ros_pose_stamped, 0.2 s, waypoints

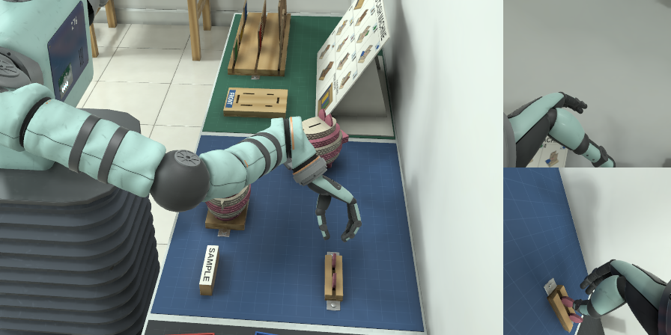R 587 -130 68, 0 -52 -85, 100 -2 0, 20, tips 12 23 105, 18 55 105, 3 56 105. L 459 308 516, 30 -85 -44, -95 -25 -17, 81, tips 13 10 103, 18 -89 104, 3 -89 105. Base. Camera 520 -980 877, -8 79 -61, 100 9 -2
right_pose: {position: {x: 0.5871, y: -0.1301, z: 0.0683}, orientation: {x: 0.686, y: 0.674, z: -0.193, w: 0.193}}
right_gripper: {position: 0.0200}
right_thumb: {thumb_x: 0.0124, thumb_y: 0.0229, thumb_z: 0.1046}
right_index: {index_x: 0.0176, index_y: 0.0552, index_z: 0.1052}
right_middle: {middle_x: 0.0032, middle_y: 0.0557, middle_z: 0.1050}
left_pose: {position: {x: 0.4591, y: 0.3082, z: 0.5164}, orientation: {x: 0.643, y: -0.553, z: 0.458, w: 0.266}}
left_gripper: {position: 0.0806}
left_thumb: {thumb_x: 0.0127, thumb_y: 0.0103, thumb_z: 0.1033}
left_index: {index_x: 0.0178, index_y: -0.0890, index_z: 0.1043}
left_middle: {middle_x: 0.0034, middle_y: -0.0895, middle_z: 0.1053}
base: {forward: 0.0000, left: 0.0000, turn_left: 0.000}

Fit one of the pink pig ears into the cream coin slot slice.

right_pose: {position: {x: 0.5868, y: -0.1378, z: 0.0548}, orientation: {x: 0.687, y: 0.674, z: -0.193, w: 0.193}}
right_thumb: {thumb_x: 0.0126, thumb_y: 0.0225, thumb_z: 0.1047}
right_index: {index_x: 0.0177, index_y: 0.0553, index_z: 0.1056}
right_middle: {middle_x: 0.0033, middle_y: 0.0562, middle_z: 0.1055}
left_pose: {position: {x: 0.4592, y: 0.3082, z: 0.5165}, orientation: {x: 0.643, y: -0.553, z: 0.458, w: 0.266}}
base: {forward: -0.0001, left: 0.0000, turn_left: 0.000}
